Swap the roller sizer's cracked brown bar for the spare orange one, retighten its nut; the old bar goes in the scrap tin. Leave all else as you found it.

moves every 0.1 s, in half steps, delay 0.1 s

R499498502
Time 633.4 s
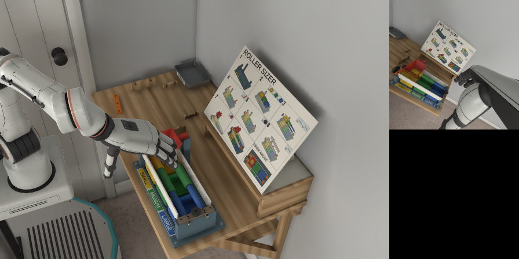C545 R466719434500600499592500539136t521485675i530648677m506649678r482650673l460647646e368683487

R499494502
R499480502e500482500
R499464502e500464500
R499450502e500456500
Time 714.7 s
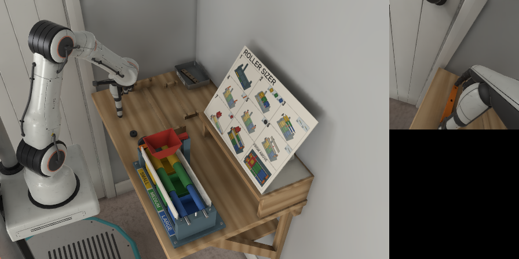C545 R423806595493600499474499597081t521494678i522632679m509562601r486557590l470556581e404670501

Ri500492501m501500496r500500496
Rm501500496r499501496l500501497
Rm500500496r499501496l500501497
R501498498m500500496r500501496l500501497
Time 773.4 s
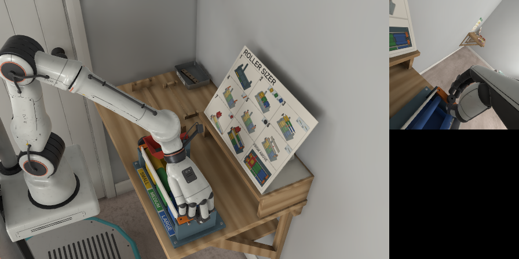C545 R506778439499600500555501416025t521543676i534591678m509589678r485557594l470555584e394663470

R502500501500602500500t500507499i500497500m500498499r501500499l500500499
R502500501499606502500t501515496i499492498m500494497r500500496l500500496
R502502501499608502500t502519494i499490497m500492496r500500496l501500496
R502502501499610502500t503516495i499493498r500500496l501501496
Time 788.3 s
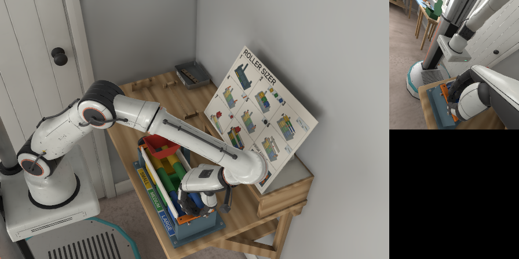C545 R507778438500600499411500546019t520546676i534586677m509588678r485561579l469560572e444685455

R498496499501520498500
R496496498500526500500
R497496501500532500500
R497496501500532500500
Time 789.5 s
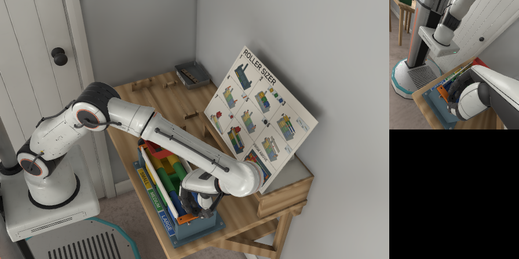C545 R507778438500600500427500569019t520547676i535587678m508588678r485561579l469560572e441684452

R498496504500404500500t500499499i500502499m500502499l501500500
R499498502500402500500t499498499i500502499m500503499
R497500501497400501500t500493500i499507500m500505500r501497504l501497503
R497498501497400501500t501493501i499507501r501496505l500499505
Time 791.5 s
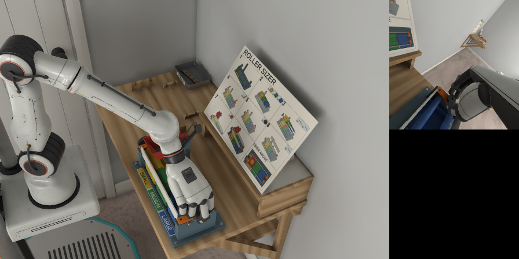C545 R506778439500600500560500420019t521547675i533589677m508586676r486557590l470556580e393663470

R499498497500502500500r500501496l500501497
R501498498500514500500r500501496l500501497
R500498500500528500500
R500498500500540500500i498491497r499501496l500501497
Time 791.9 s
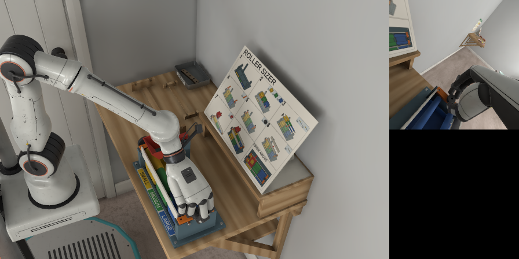C545 R506778439500600500557500418019t521547675i534588678m508586676r486558584l470558576e394663470

R501500498500550500500
R501500498500554500500
R501498498499554502500t507519494r500502498l500501499
R501498498499552502500
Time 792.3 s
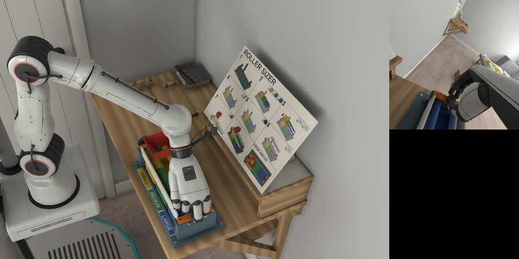C545 R506778439501600500525500403019t517547675i533587677m508587677r486558581l469559573e402664470

R501500498499552502500
R501500498499554502500t511520495r499502499
R501500498499554502500
R501500498500554500500
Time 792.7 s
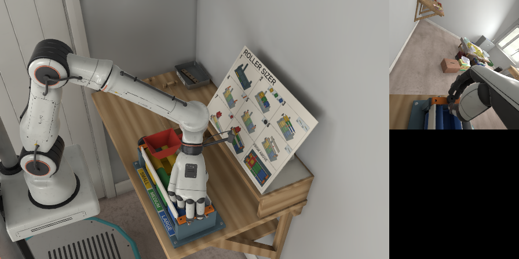C545 R506778439501600500487500401018t515547675i534587677m508585676r486560579l469560572e413667471

R501500498502552501500t512520494
R499500497501540503500
R496502498501526503500
R498498499501494498500
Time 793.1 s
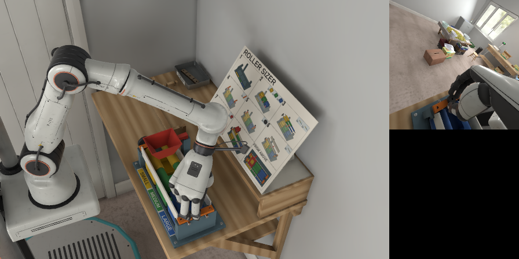C545 R507778439501600500454500411018t518548676i534587677m508588677r485561579l469560572e424671471

hold
hold
hold
hold
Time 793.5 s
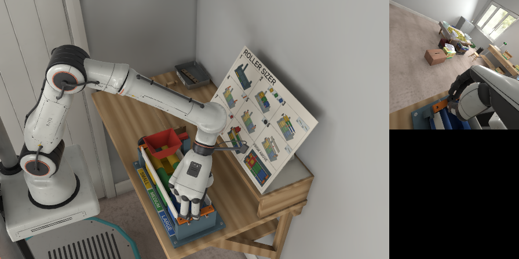C545 R507777439501600501457501410018t520548675i534587677m508588677r485561579l469560572e422670471

R496500498499512502500
R496502498498524504500
R496502498498528504500
R496502498499524502500t510518494i498491497m500491496
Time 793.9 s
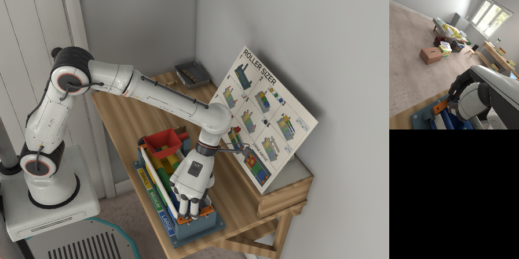C545 R507777439500600500448500415018t519548675i534588677m508587677r485561579l469560572e425671471

R496504498500516500500
hold
hold
R498498499500500500500
Rt511519494m500493498
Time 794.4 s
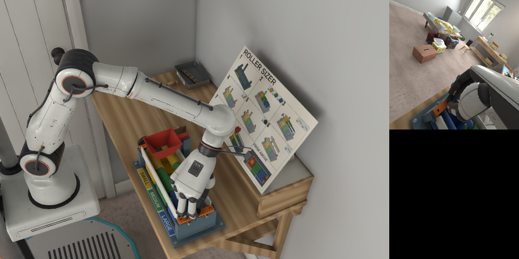C545 R507777439500600500440500420018t519547675i534587677m509586676r485561579l469560572e428673470

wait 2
R501502498t508516495i498492498m500495498
Rt503507498i499497499m500498499
R499504497t500499500i500501500m500501500
Rt500499500
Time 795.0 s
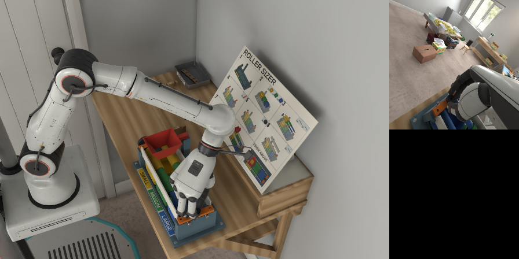C545 R507777439500600500441500420018t520547675i533588677m509586676r485561579l469560572e427672470

R499504497t501499500i500502500m500502500
Rt501498500i500502500m500502500
Rt501496500i500505500m500505500r501500501l499500501
Rt502491501i500507501m500509501r501499502l499500504
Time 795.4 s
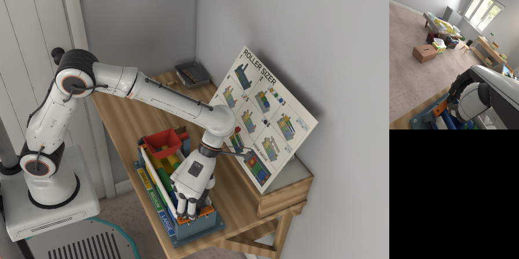C545 R507778439500600500440500420024t519544676i533590677m509588676r485561579l469560572e428673470

Rt502490501r501497508l500497507
Rt501495501m500505501r500498505l502495506
Rr499498509l502497505
R500486500t500496500i500506500m500506501r499499507l502498504
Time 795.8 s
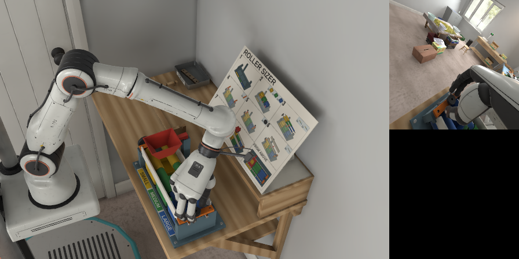C545 R507778439500600500440500420041t521534677i533597678m509597677r487559586l468557579e428673470

R500472500t500493500i500509500m500508500r500499506l501500502
R493454497m500507500l501500503
R485444494r500500502
R474434489
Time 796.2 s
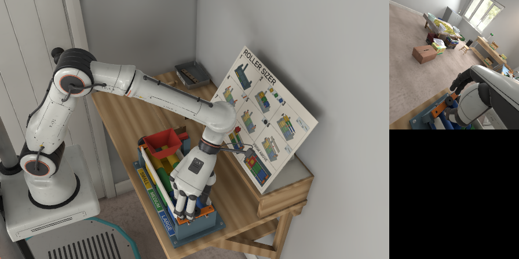C545 R506773439500600500440500420054t521529677i533605678m509604678r486557593l470555583e426672470

R461428484
R456434481
R458444482
R467454486
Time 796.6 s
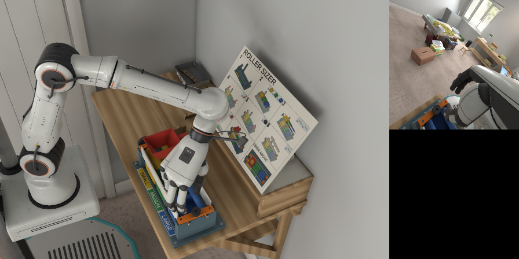C545 R499758436501600500440500420056t521528677i533606678m509605678r486557594l470555585e415667470

R474464489
R482474492
R487482495
R493490497
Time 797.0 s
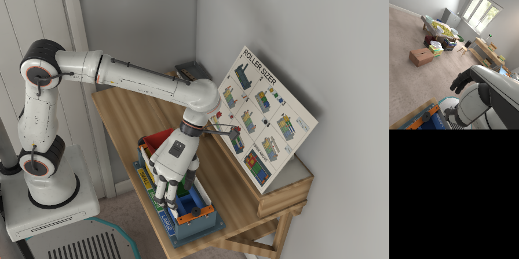C545 R493750433501600500440500420056t521528677i533606678m509606678r486557594l470555585e408665469

hold
hold
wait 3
R500502500
hold
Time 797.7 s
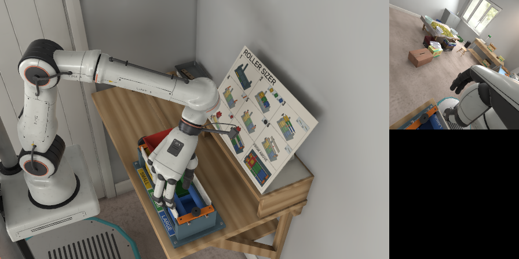C545 R493749433500600500440500420056t521528677i533606678m509606678r486557594l470555585e407665469

R498500499
hold
hold
hold
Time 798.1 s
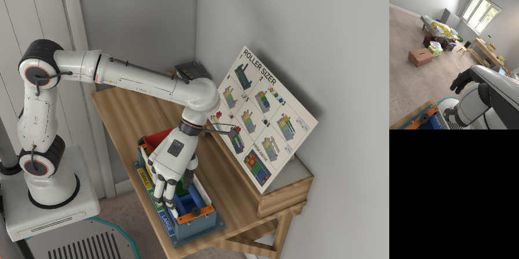C545 R493749433500600500440500420056t521528677i533606678m509606678r486557594l470555585e408665469

hold
hold
hold
hold
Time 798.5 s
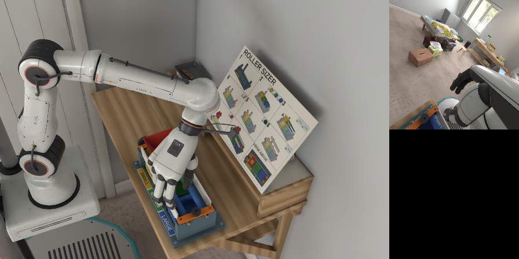C545 R493749433500600500440500420056t521528677i533606678m509606678r486557594l470555585e407665469

hold
hold
hold
hold
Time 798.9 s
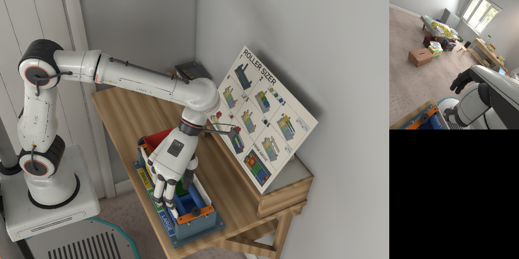C545 R493749433500600500440500420056t521528677i533606678m509606678r486557594l470555585e407665469

done
